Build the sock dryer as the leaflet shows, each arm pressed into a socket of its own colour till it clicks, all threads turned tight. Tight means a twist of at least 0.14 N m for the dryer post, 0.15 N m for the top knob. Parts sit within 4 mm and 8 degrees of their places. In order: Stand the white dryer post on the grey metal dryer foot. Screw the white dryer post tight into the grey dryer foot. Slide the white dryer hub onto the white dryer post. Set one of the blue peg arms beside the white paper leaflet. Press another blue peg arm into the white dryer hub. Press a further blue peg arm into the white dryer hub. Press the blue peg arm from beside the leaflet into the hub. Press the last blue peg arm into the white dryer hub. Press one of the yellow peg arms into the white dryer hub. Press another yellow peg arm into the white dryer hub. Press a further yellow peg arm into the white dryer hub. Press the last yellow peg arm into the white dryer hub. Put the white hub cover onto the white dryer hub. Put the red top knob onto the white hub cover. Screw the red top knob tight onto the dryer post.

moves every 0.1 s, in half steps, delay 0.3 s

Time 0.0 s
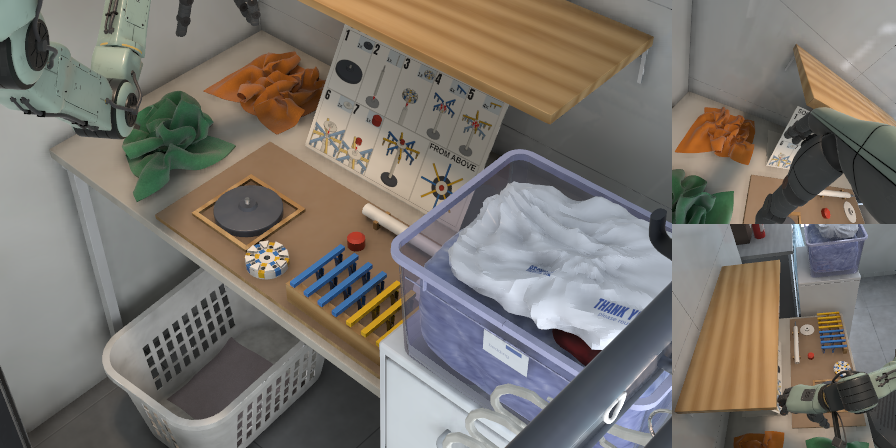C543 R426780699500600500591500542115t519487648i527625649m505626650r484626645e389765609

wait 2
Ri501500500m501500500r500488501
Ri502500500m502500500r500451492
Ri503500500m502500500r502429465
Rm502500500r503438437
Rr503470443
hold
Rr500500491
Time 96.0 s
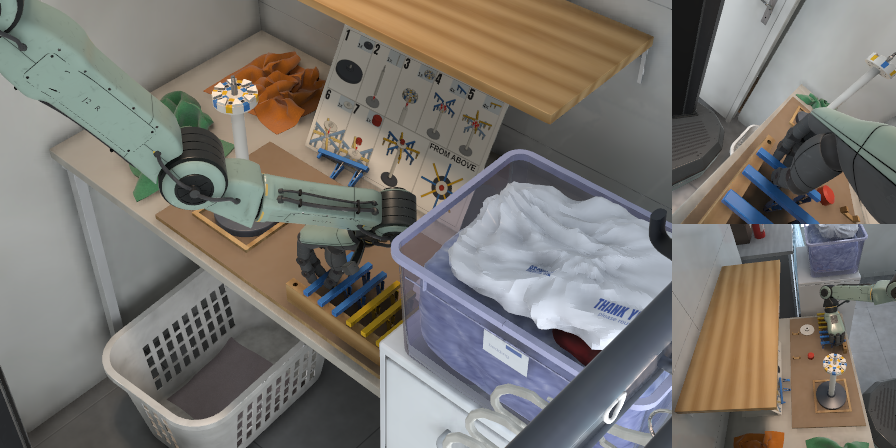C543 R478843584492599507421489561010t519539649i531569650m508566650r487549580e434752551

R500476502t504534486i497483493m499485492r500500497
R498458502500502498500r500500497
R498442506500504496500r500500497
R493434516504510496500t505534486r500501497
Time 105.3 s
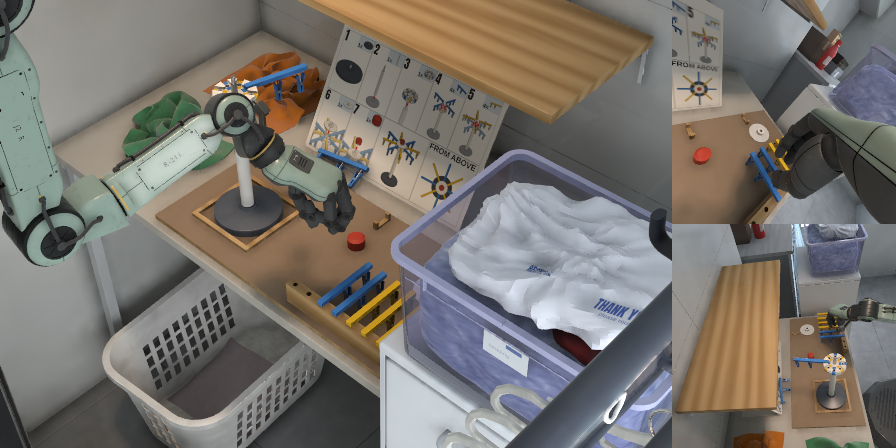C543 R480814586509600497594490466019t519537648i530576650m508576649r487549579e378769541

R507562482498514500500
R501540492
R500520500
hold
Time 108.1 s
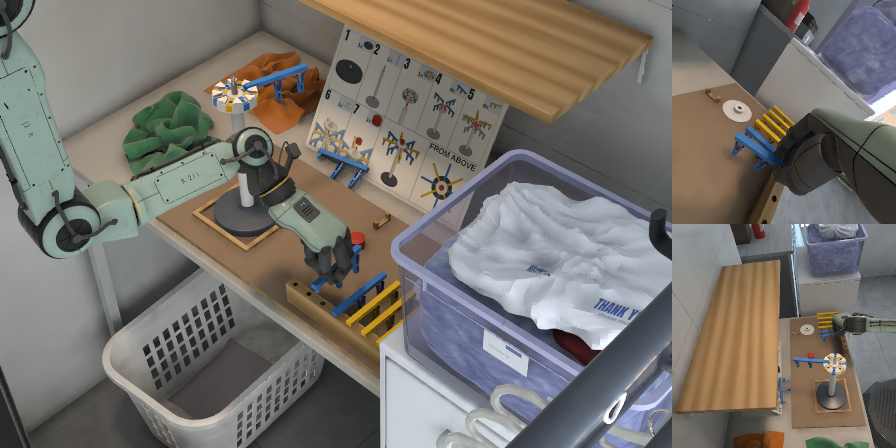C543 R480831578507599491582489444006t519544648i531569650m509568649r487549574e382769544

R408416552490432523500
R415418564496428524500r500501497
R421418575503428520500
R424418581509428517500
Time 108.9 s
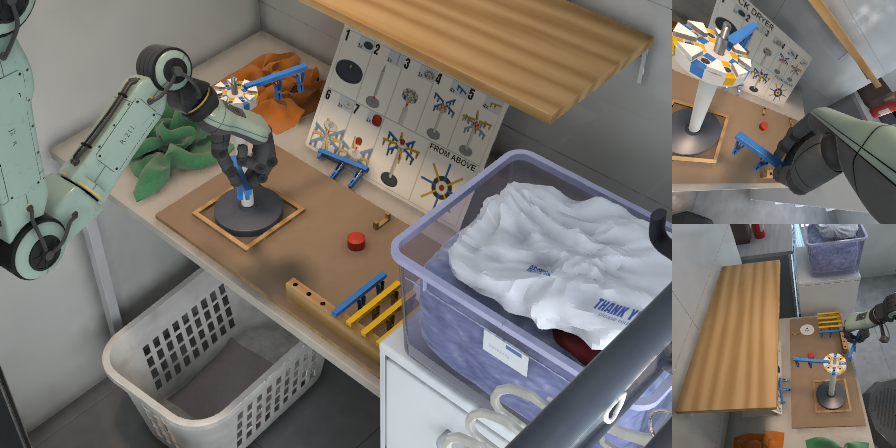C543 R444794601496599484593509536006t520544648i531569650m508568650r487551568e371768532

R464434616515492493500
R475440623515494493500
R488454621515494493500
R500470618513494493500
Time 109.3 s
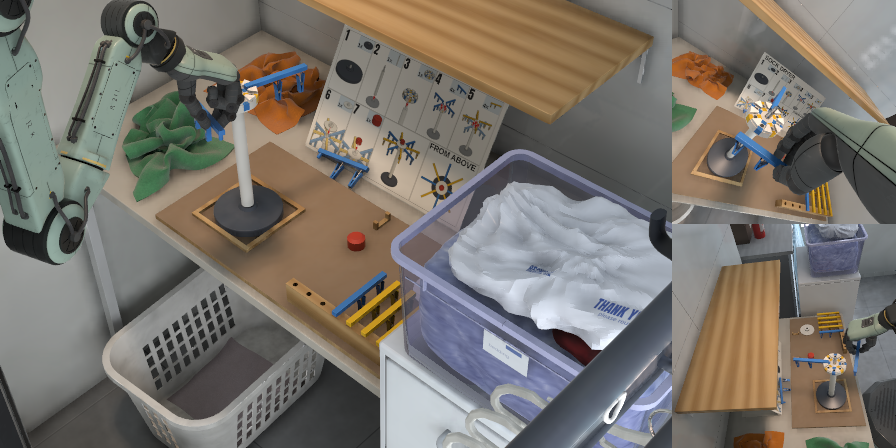C543 R431778623501600494586502552006t520544648i531569650m508568650r487552567e377769540

R507492597510496495500
R509514567508498497500
R507528537
R503528514504500498500
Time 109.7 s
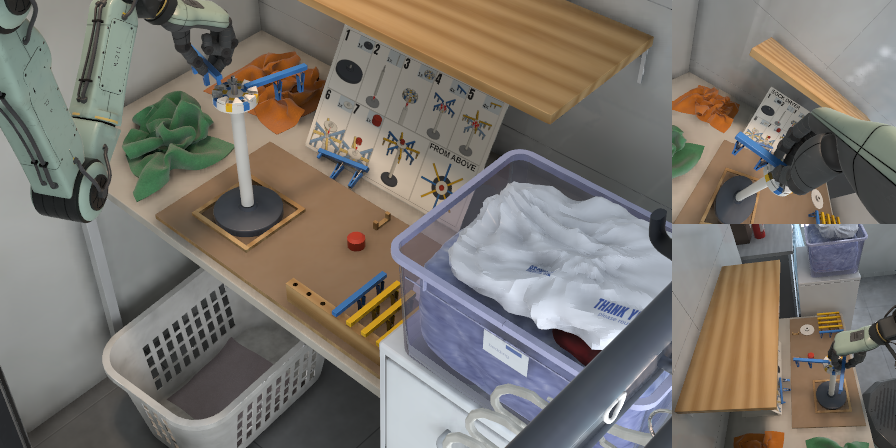C543 R429769650507600503583492555006t520544648i531569650m508568650r487552567e383767560

R502522502
R500518498
R500512500
hold
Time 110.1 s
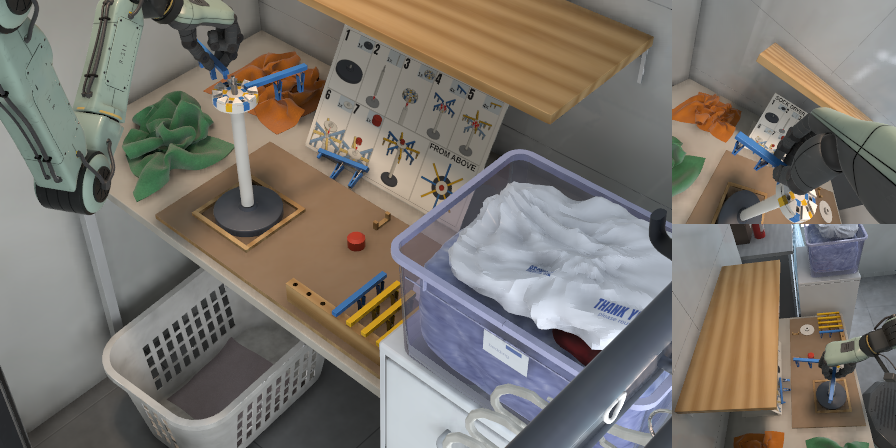C543 R431775657509599505583490555006t520544648i531569650m508568650r487552567e384766564

hold
R500500498
hold
R502502500500496504500
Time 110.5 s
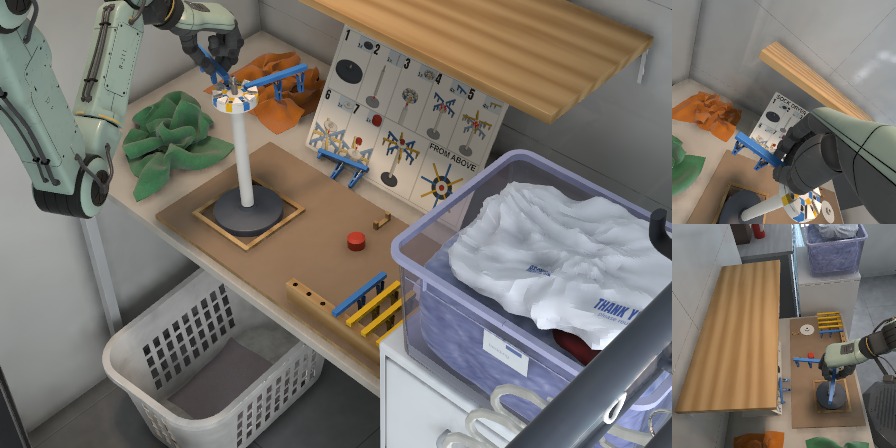C543 R431777657509599506583490555006t520544648i531569650m508568650r487552567e384767562

R504504500499492510500
R506508498497494512500
R504510498
R500508500
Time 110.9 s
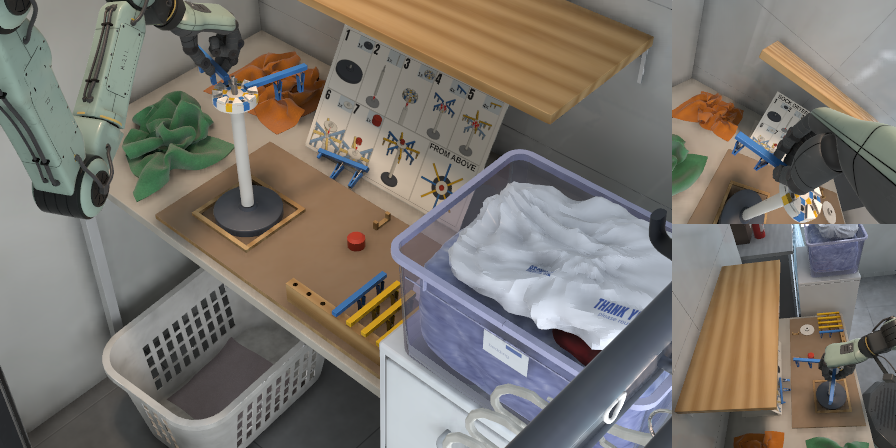C543 R431777657506600506582492557006t520544648i531569650m508568650r487552567e384767562

hold
hold
hold
hold
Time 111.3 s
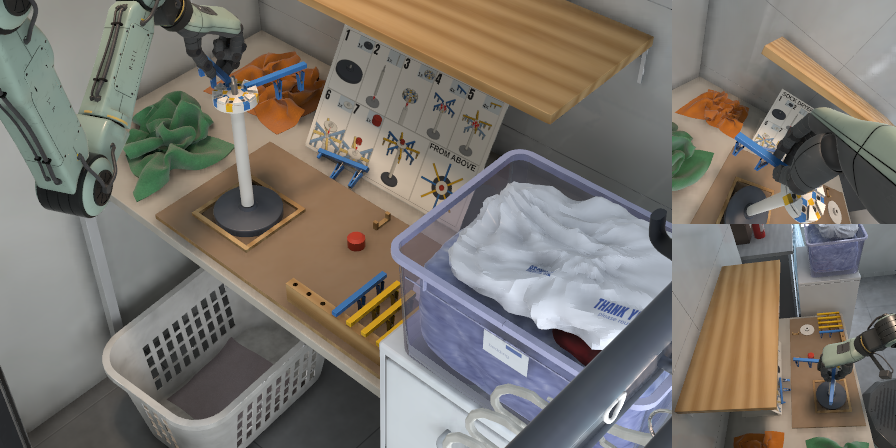C543 R431779657502600505581496558006t520544648i531569650m508568650r487552567e385766562

R500506500
R500510498500498500500
R500516498
R500520500
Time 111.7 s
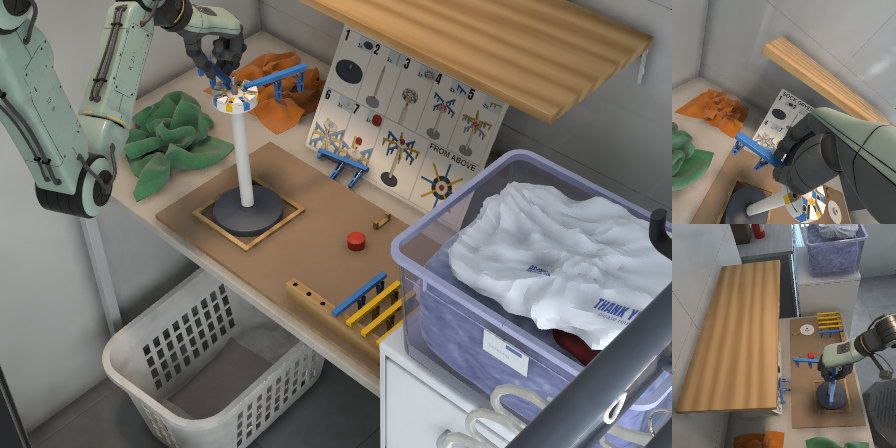C543 R431779657502600505581496558006t520544648i531569650m508568650r487552567e385766562

R500522500
R500524498
R502522498
R502518498
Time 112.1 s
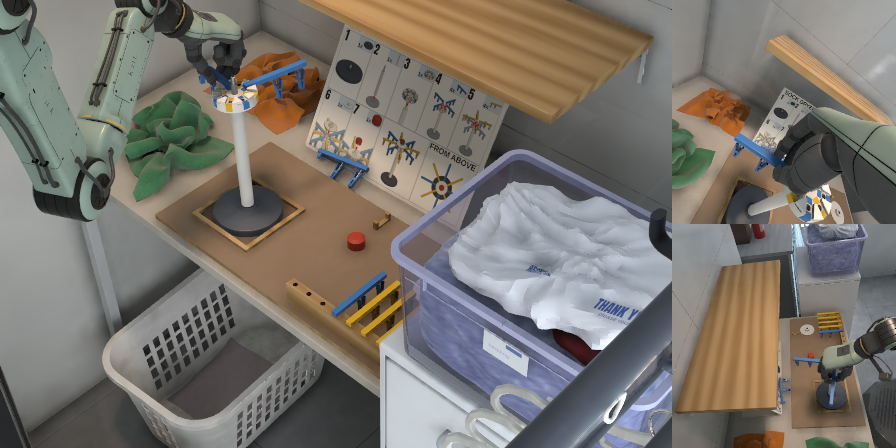C543 R431782657502600505581495559006t520544648i531569650m508568649r487552567e384767561

R502506498
R500494496500498502500
R498494496500490502500
R493496491500480500500
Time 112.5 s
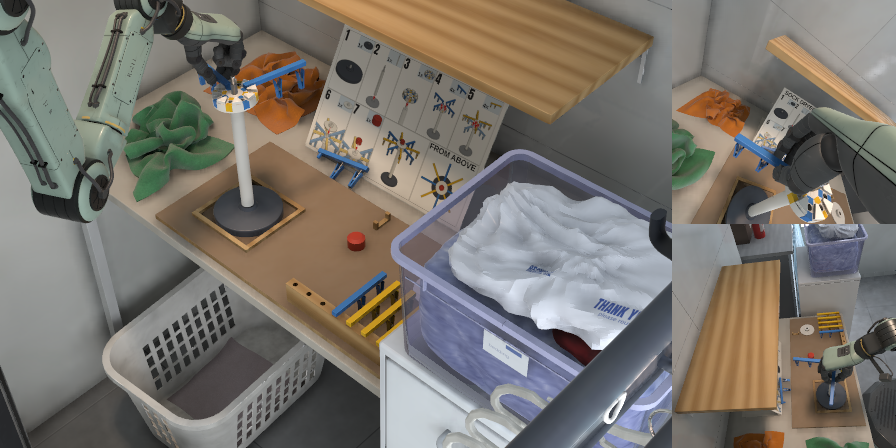C543 R431782657503600505580495559006t520544648i531569650m508568649r487552567e384767560

R483498483500462500500
R480500475500446500500
R482500473502442500500
R488500475502448500500
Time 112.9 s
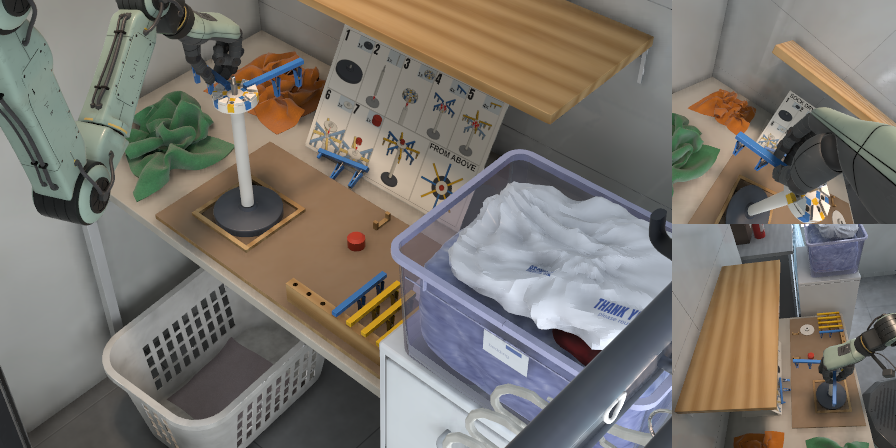C543 R429781655501600505569496572006t520544648i531569650m508568650r487552567e384767557

R493500481500464502500
R497500488500478502500
R498500494500488500500
hold
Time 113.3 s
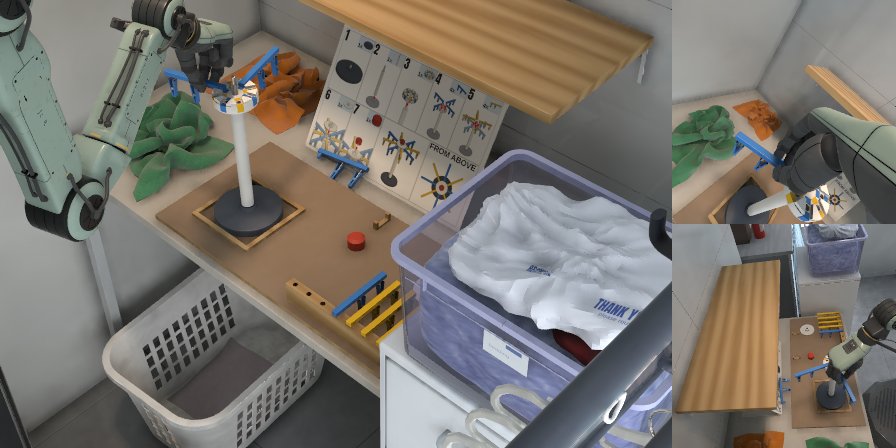C543 R426781650500600506541495591006t520544648i531569650m508568650r487552567e383768552

hold
hold
R502500500t501515495i499493497m499493496
Rt500499500i500499500m500499500
Ri500501500m500501500
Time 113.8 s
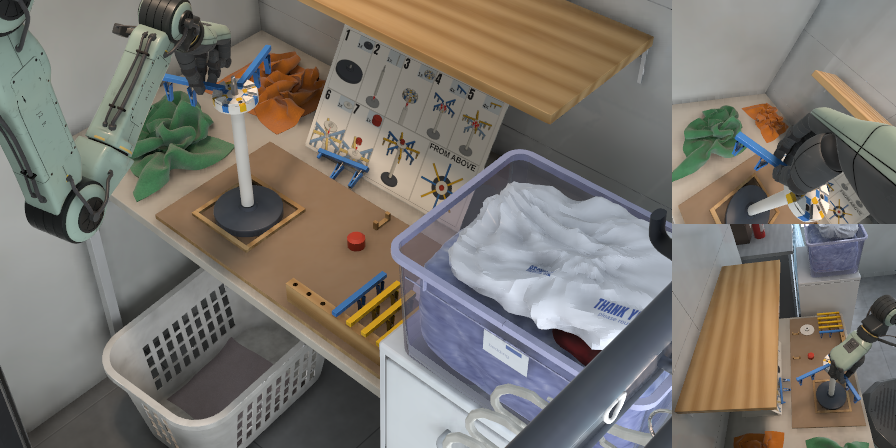C543 R425781649499600505534495594006t520543648i531569650m508568650r487552567e384768551

hold
Rt500500499i500501500m500501500
Rt500499500i500501500m500501500
Rt500496500i500504500m500504500
Rt500496500m500504499
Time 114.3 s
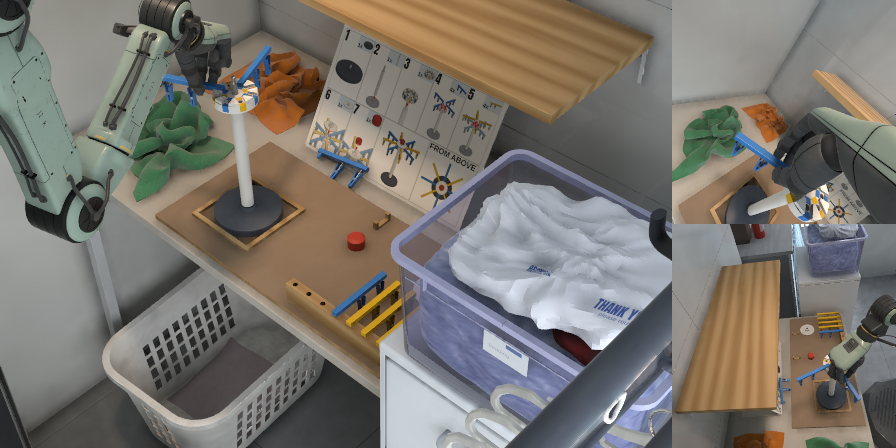C543 R425781649499600505534495594010t520541648i531571650m508570650r487552567e384768551

Rt500497500m500504500r500499502
Rm500502500r500498506
R500494500r500497508
R500482500t500500501r500498508
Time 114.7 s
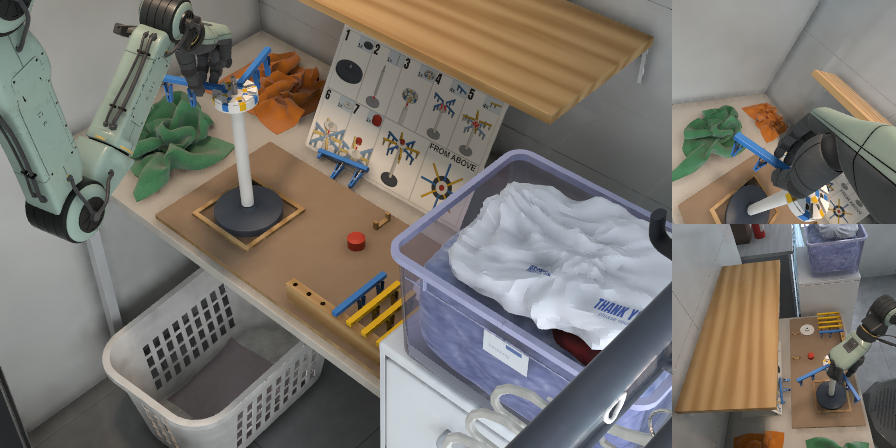C543 R425781649499600505534495594017t520538648i531574650m508574649r487552567e384768551

R502466498r500499506
R506448496500498500500r500500504
R521442489496490498500t500496500i500504500m500504500
R544446479494478494500i500505500m500505500
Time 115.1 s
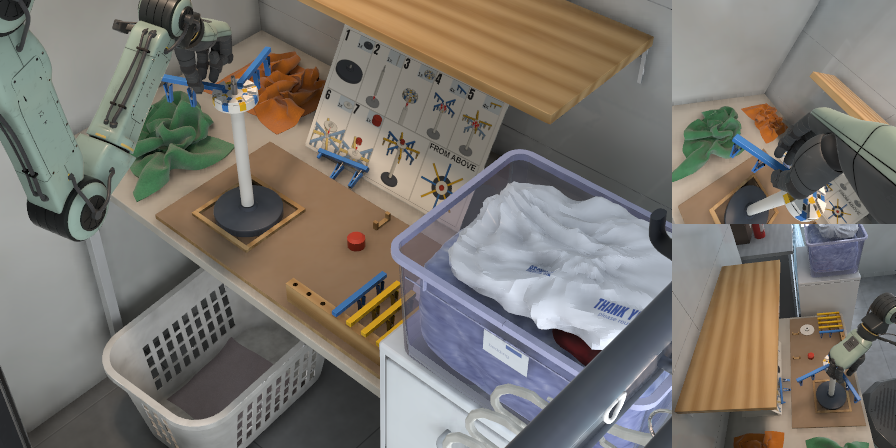C543 R426777649499600505534495594019t520537649i531575650m508575650r487548577e385768553

R566468474493464489500r500500501
R584496476491452485500t500498500
R592520480491444483500
R591536490493442481500
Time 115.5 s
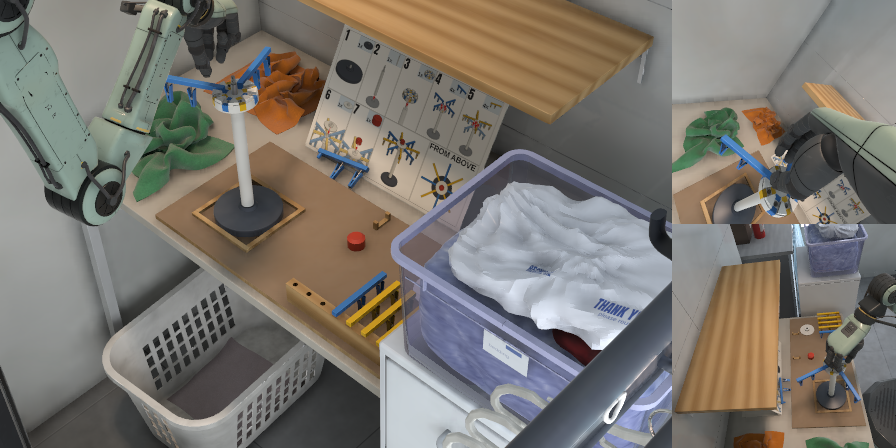C543 R432767646502600503522496598026t520534649i531579650m508579650r487549579e390767559

R588546500495444480500
R584552510500444478500
R579556517502444478500
R575558521503444480500
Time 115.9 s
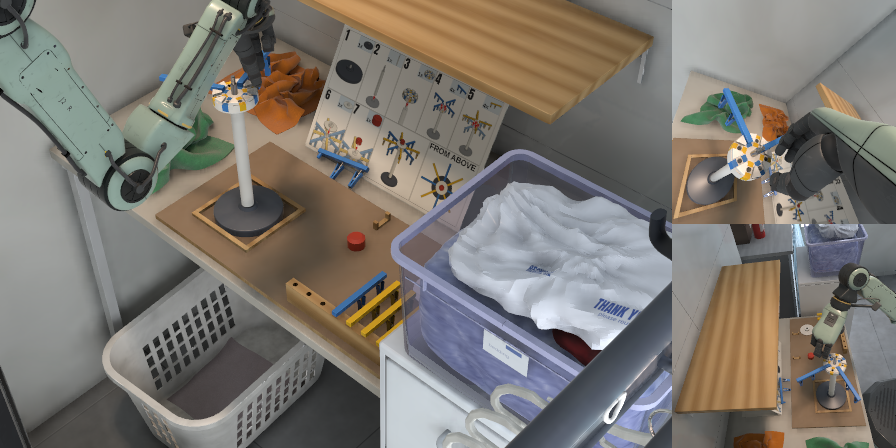C543 R452772643515599501480502598028t520533649i531580650m508580650r487548580e402763564

R570558527505446480500
R564560532505450482500
R554558534505460486500
R542552531505476490500
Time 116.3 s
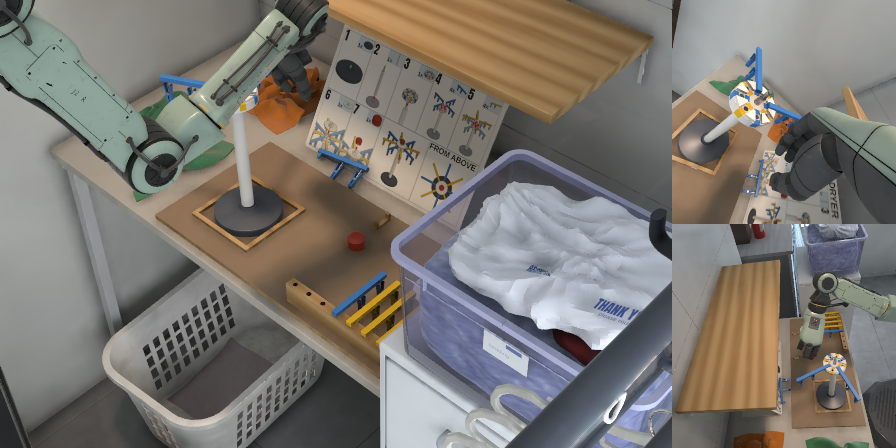C543 R470785647527596512441506581028t520533649i531580650m508580650r487548580e413759569

R528542524504488494500
R513530515502496496500
R504518506
R500508502
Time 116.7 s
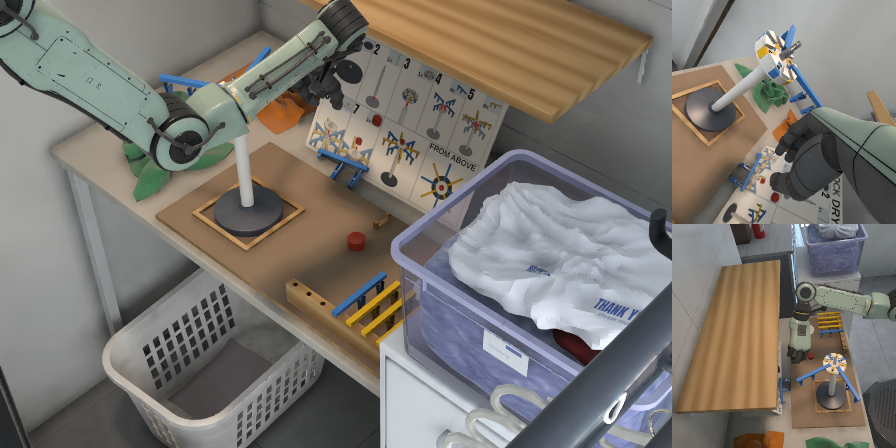C543 R482797655530593522423510563028t520533649i531580650m508580650r487548580e422752575

hold
hold
R500502500
R500510500e500510500
R500522500e500524500
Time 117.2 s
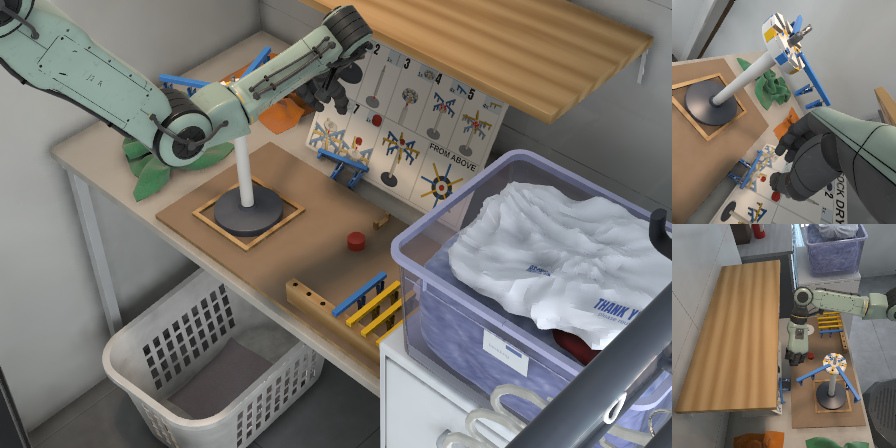C543 R483800656531592523423510563028t520533649i531580650m508580650r487548580e424751576

R500532500e500536500
R500542500e500540500
R500550500e500540500
R500546500e500540500
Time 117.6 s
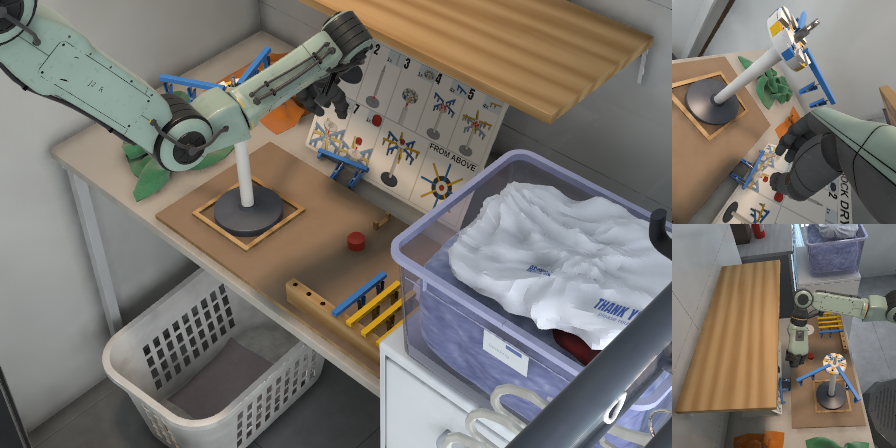C543 R483804656531592523423510563028t520533649i531580650m508580650r487548580e424754576

R500542500e500540500
R500538500e500540500
R498538500e500540500
R500540500e500540500
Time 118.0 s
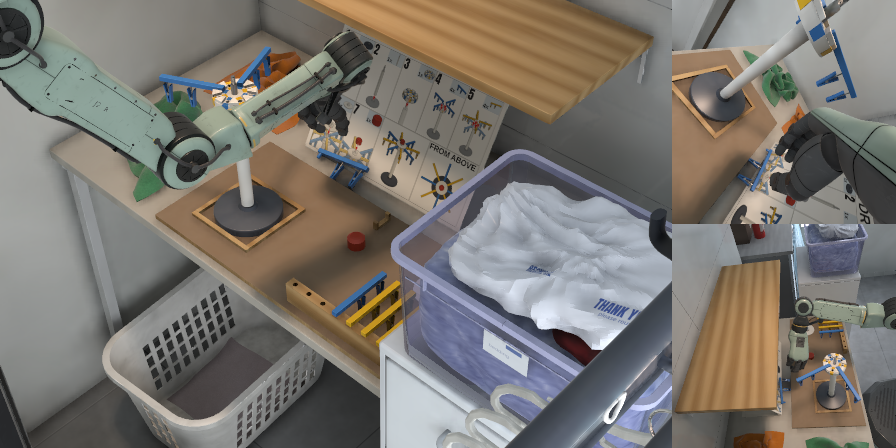C543 R483814656531592523423510563028t520533649i531580650m508580650r487548580e424763576

R500542500e500540500
R500538500e500540500
R500536500e500540500
R500540498e500540500
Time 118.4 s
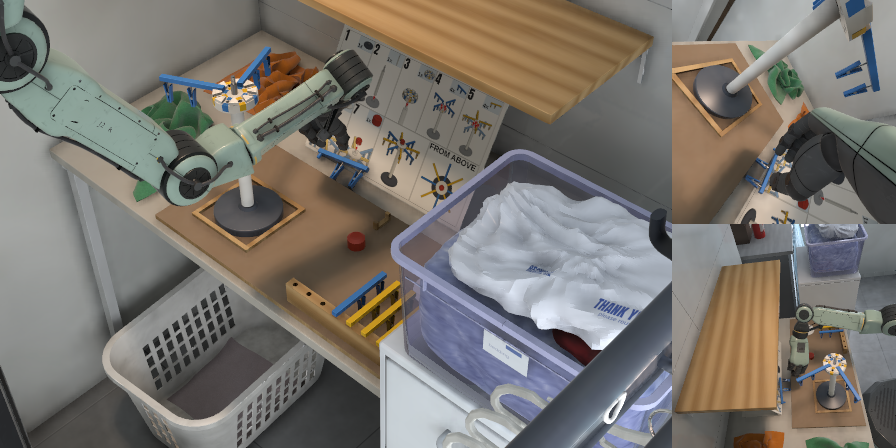C543 R483823656531592523423510563028t520533649i531580650m508580650r487548580e424771576

R500540498e500540500
R500540500e500540500
R500540500e500540500
R500538500e500540500
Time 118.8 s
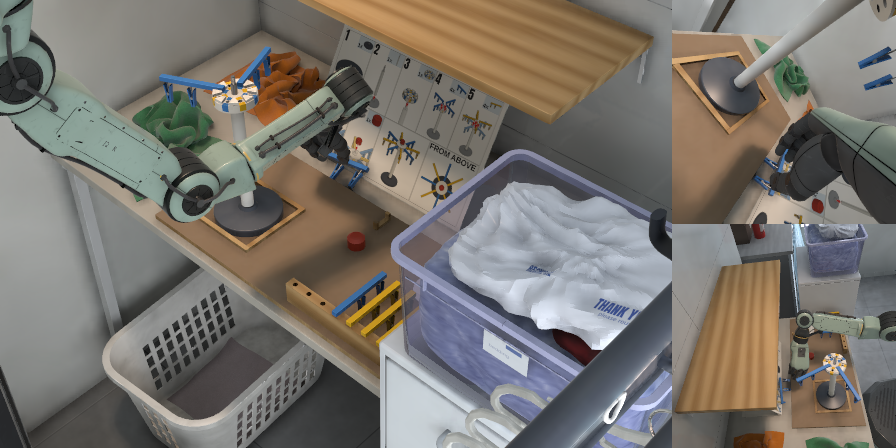C543 R483832656531592523423510563028t520533649i531580650m508580650r487548580e424780576

R500534500e500540500
R500528500e502538502
R500518500e502528502
hold
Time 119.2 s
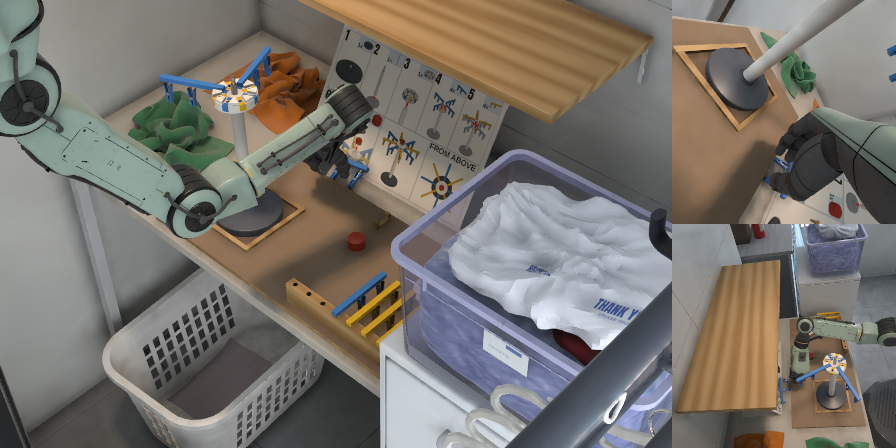C543 R483841656531592523423510563028t520533649i531580650m508580650r487548580e424789576

hold
hold
hold
R500502502
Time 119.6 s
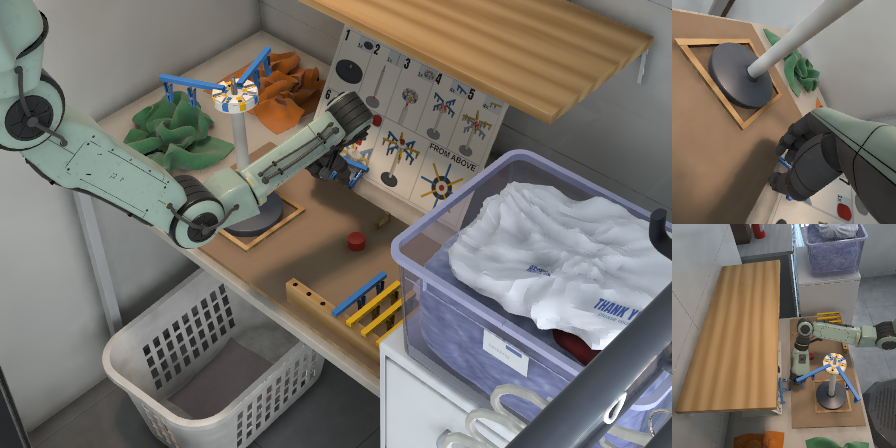C543 R483844656531592523423510563028t520533649i531580650m508580650r487548580e424795576

R506506506
R513510515
R524516530
R533522540
R530522534
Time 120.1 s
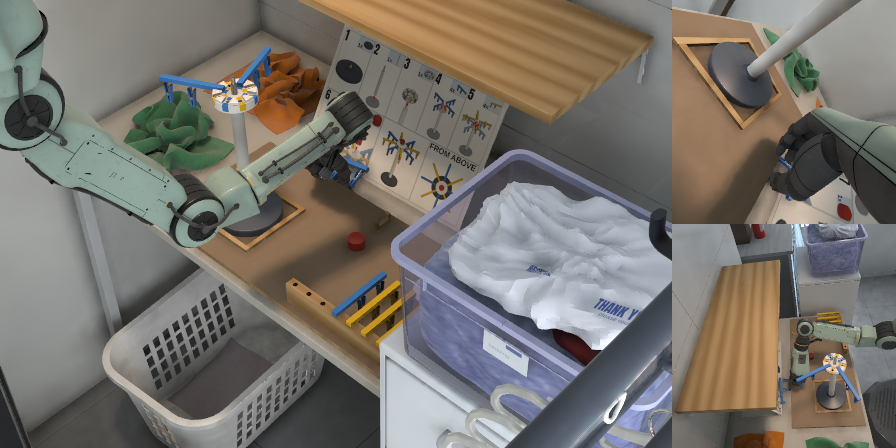C543 R484844657531592523423510563028t520533649i531580650m508580650r487548580e424795576

R521518521
R513520511502500500500
R510524507
R508524507
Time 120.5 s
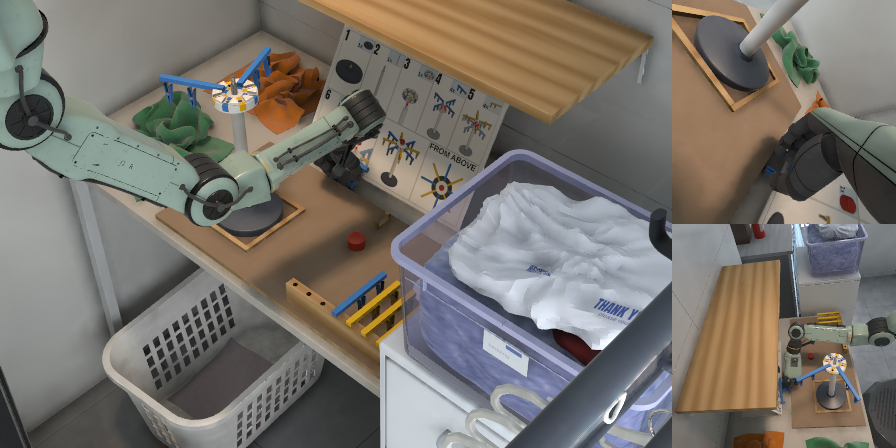C543 R489849664531592523423510563028t520533649i531580650m508580650r487548580e431788583

R506520504
R504510502
hold
hold
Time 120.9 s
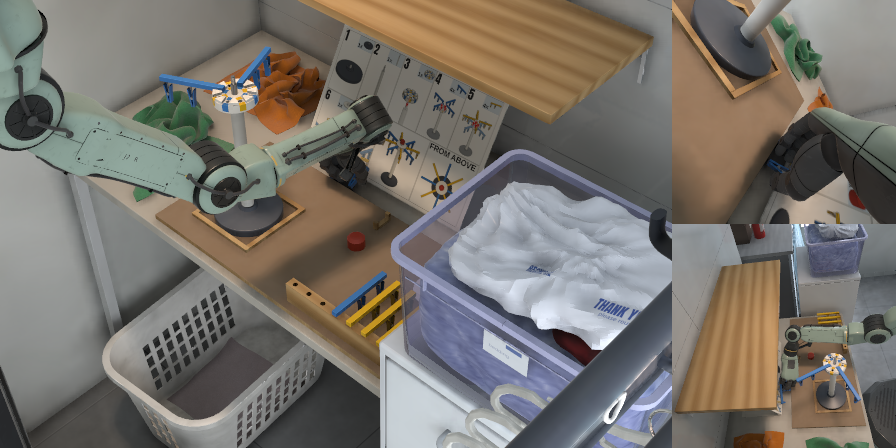C543 R492854666531592523423510563028t520533649i531580650m508580650r487548580e434784585

R502506500t500502500i500499500m500498500
Rt500506500i500495500m500495500
R502508500
Rt500505500i500496500m500495500
Rt500504500i500496500m500495500
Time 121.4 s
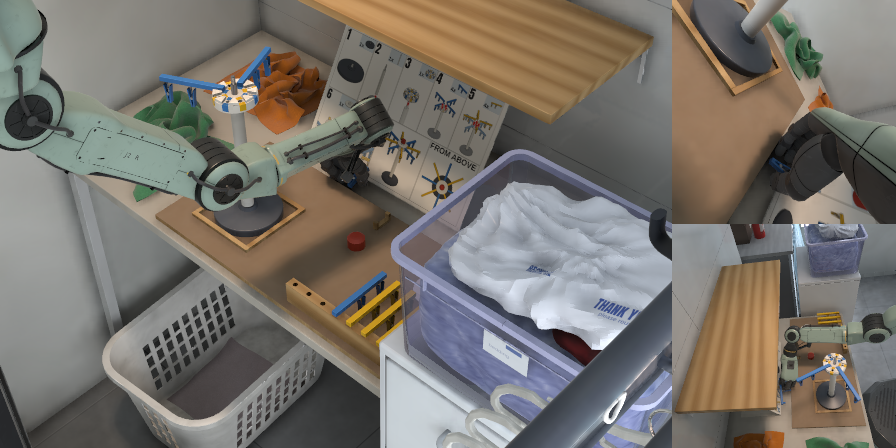C543 R492854667530592524423509563027t520533649i531579650m508579650r487548580e435783586

Rt500499500i500496500m500495500
Ri500496500m500495500
Ri500496500m500498500
Ri500496501m500501500
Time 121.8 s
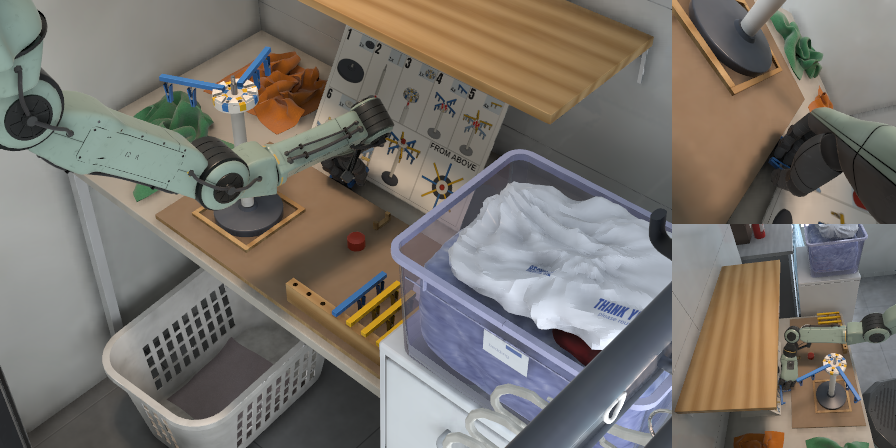C543 R492854667530592524423509563015t520539649i531574650m508573650r487548580e435783586

hold
Ri500496500
Rt500502500i500498500m500499500
Rt500508499i500497499m500496499r500500499
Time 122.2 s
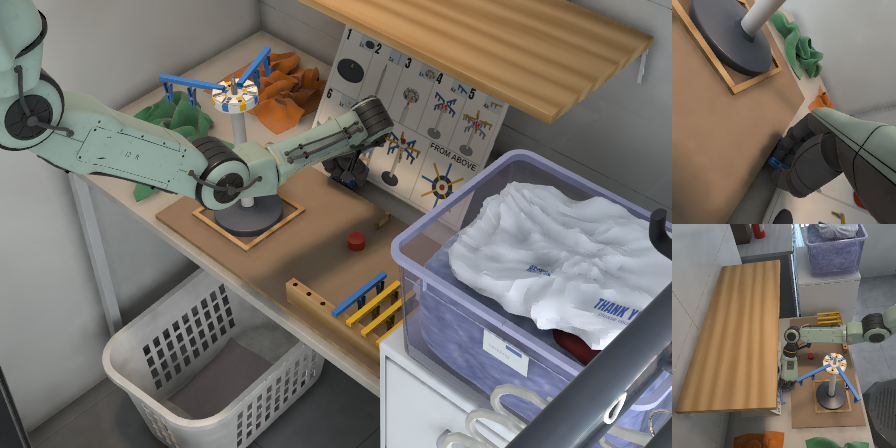C543 R492855667530592524423509563013t520537649i530568650m508570650r487548580e435783586

Rt501514497i499495498m499494498r500500496
Rt501517495i499493497m499493497
Rt501515495r500500496
Rt501516495i498491497m500493497r500500497
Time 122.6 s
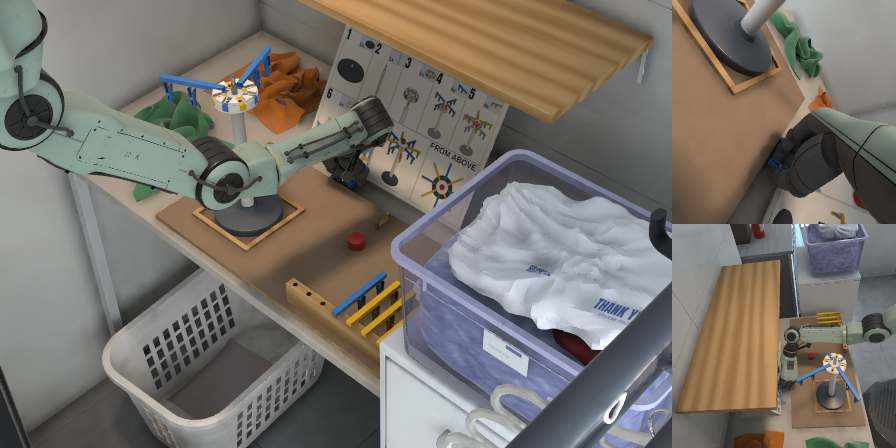C543 R492855667531592524423509563011t520538649i530566650m508570650r487548580e435783586

Rr500500497
Rr500500497
Ri499492497r500501497
hold
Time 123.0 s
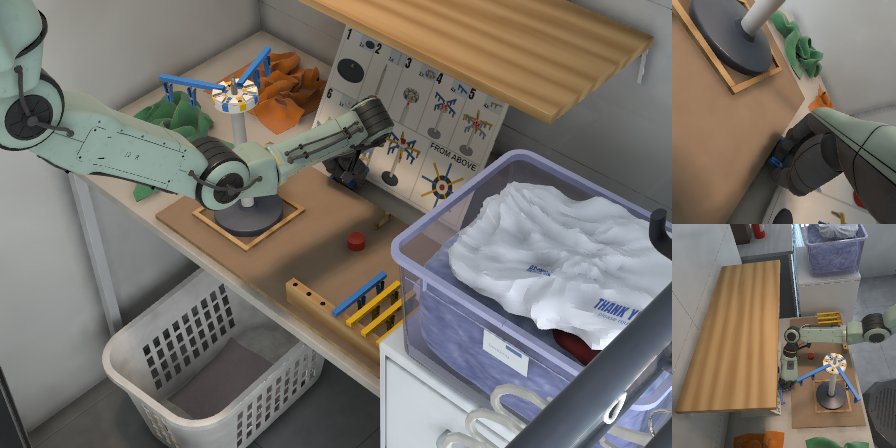C543 R492855667531592524423509563008t520540649i531565650m508569649r487549575e435783586

Rr500501497
hold
R500504496r500501497
R500500496
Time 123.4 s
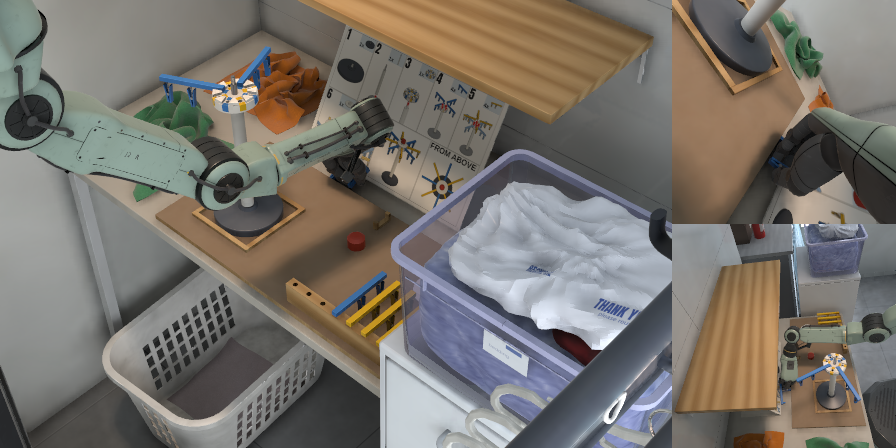C543 R492855667531592524423509563008t520540649i531565650m508568649r487549571e435783586

R500492498
R500474498i498491497r500501499
R500462500
R498468500t501511497i498494498m499495498
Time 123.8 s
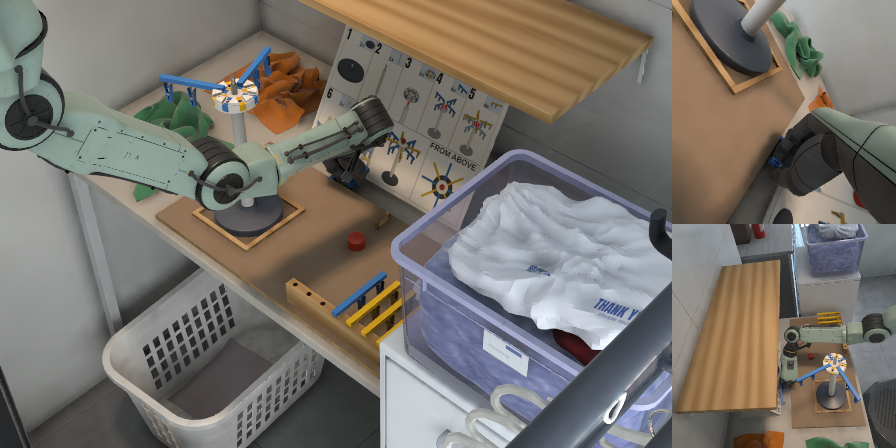C543 R493855667531592524423509563008t520540649i531565650m508568649r487550568e435783586

R498480500
R500492500
Rt502511497
hold
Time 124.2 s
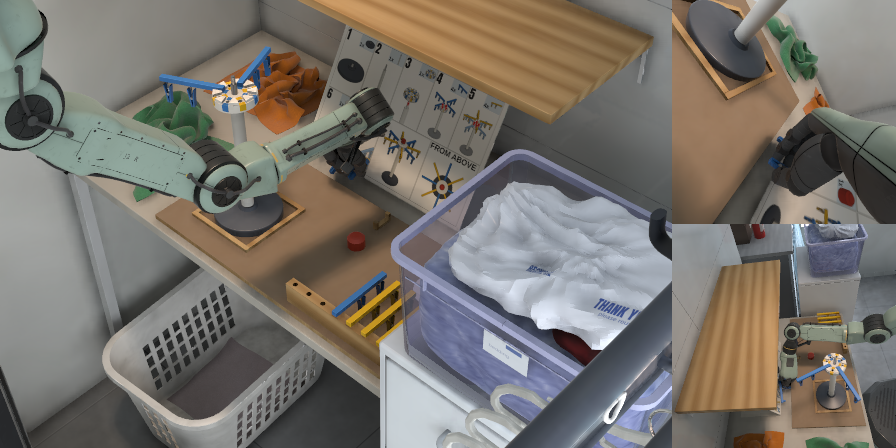C543 R492848667531592524423510563008t519540649i531565650m508569649r487551567e434784585

R500498500
hold
hold
R500488500
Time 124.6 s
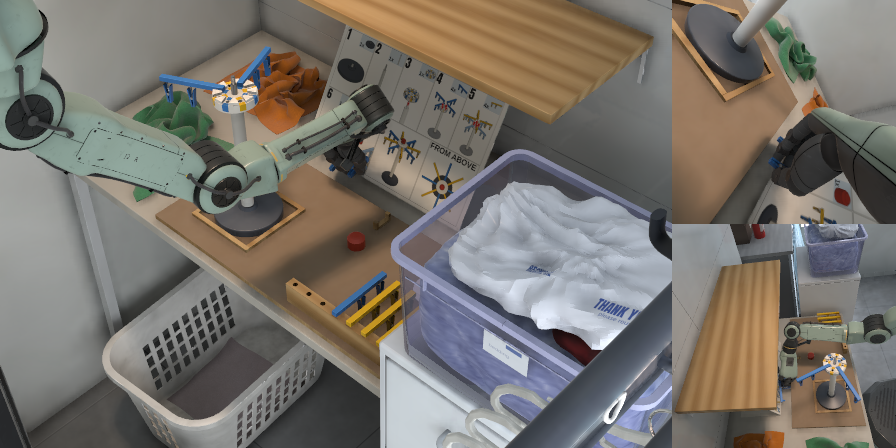C543 R492847667531592524423510563008t520540649i530565650m508569650r487551567e434784585

R500472500
R498454496502500498500
R495438490506498494500
R491434483515494489500t501512497i499493497
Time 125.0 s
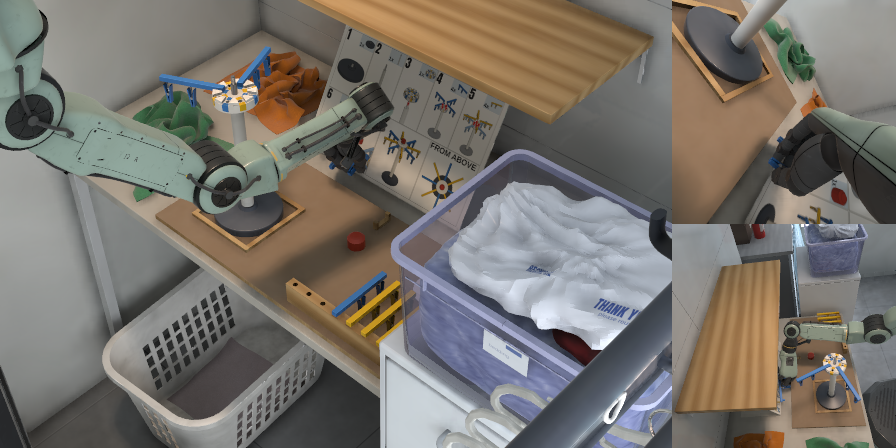C543 R492845667531592524423510563008t520540649i530565650m508569650r487551567e434784585

R487436479523490486500t501514496i499492497m500494498
R486436473529488482500t502515495m500493497
R484432467536486478500t502516495i498492497
R481432463540484477500
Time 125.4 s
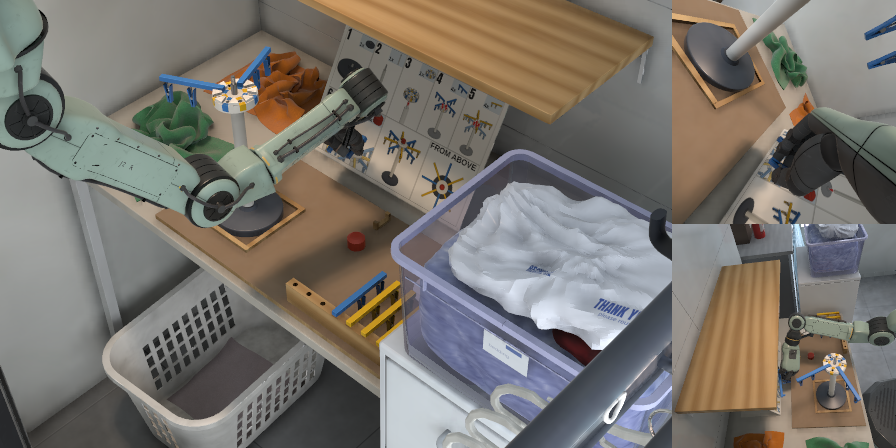C543 R491832664536588532422509561008t519540649i531565650m508569650r487551567e431789581

R479432458542484477500i498491497
R479432456542484477500
R479436454544482479500
R477438454543482481500
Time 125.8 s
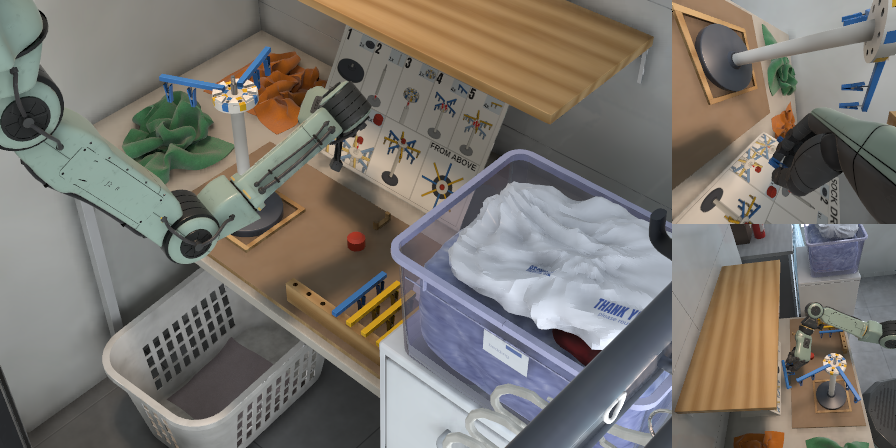C543 R487816658544569558417507555008t519540649i531565650m508569650r487551567e422798570

R477440452545484481500
R475442450545484481500
R475442450545484483500
R476444448543484485500
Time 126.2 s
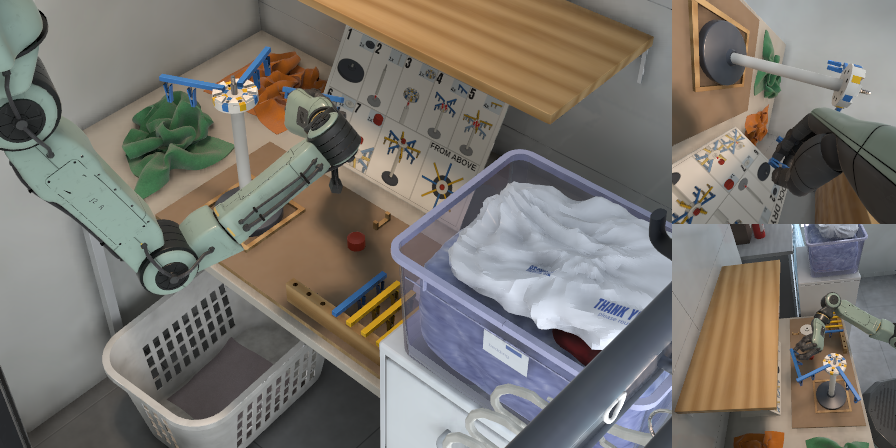C543 R482798647543535583411504545008t519540649i531565650m508569650r487551567e413805556

R474448446539486487500
R475458450529492492500
R477474456516496497500
R482492469506498498500
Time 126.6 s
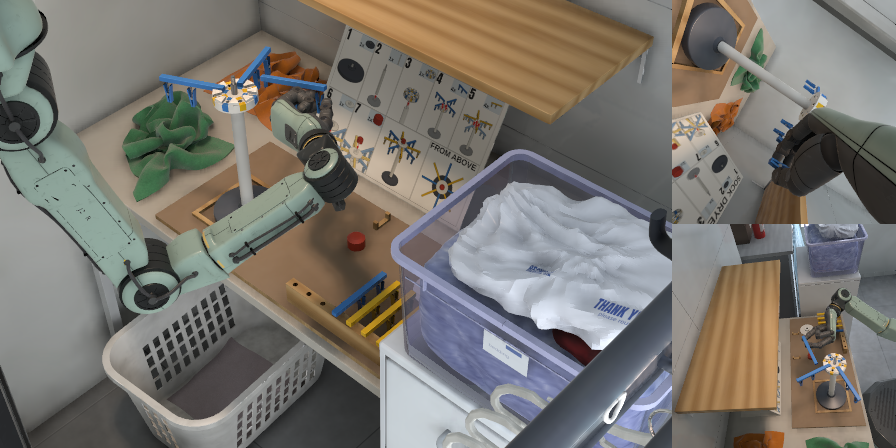C543 R476786638536506593407502536008t519540649i531565650m508569650r487551567e408808551

R491510483502498498500
R498516496t503513496i498492497
R500516500t503511497i498493497m499494497
R500510500
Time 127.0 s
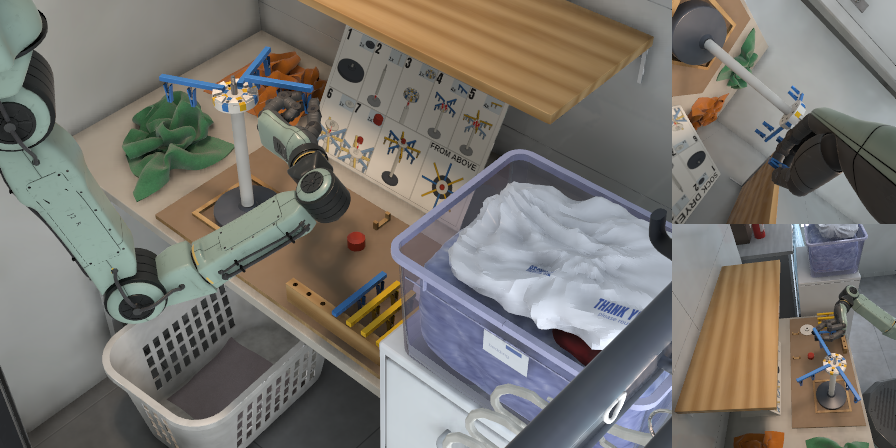C543 R471781629533495594406501533008t519540649i531565650m508569650r487551567e404809547

R500504500
Rt502512497m500495498
hold
hold
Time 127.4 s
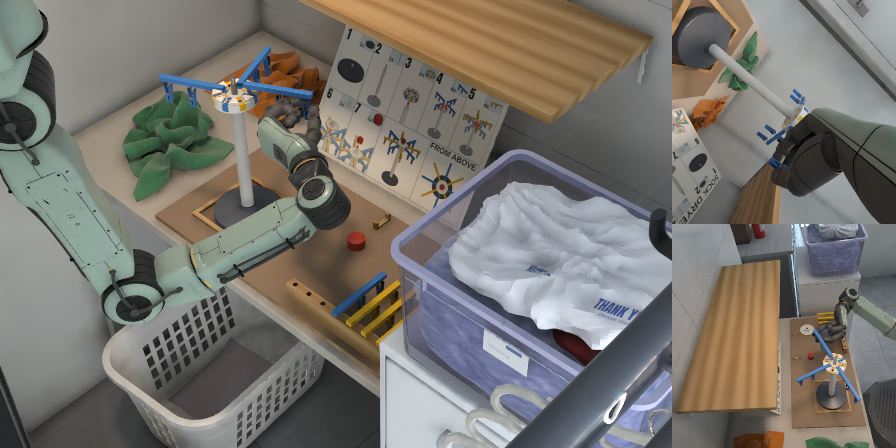C543 R471784629533495594406501533008t520539649i531565650m508568649r487551567e402810547

R500512500506500502500
R500522500512498507500
R500520500510498505500
R500512500
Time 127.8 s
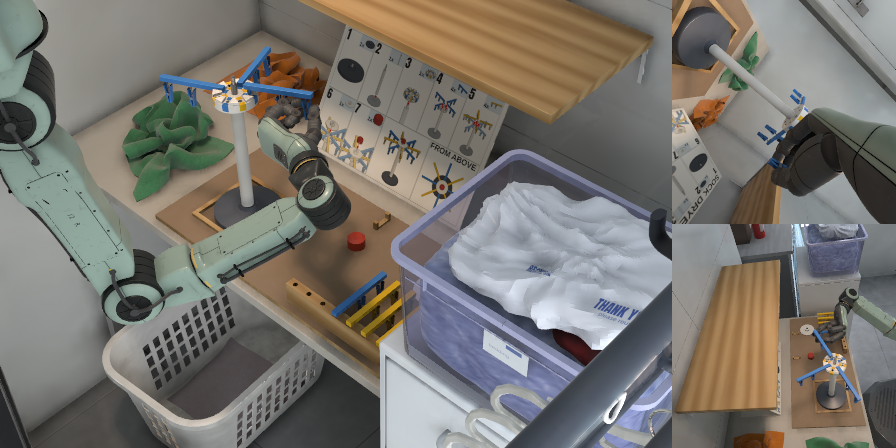C543 R471784629533494594406501533008t520539649i531564650m509568650r487551567e402809547

R500506500
hold
hold
R500504500
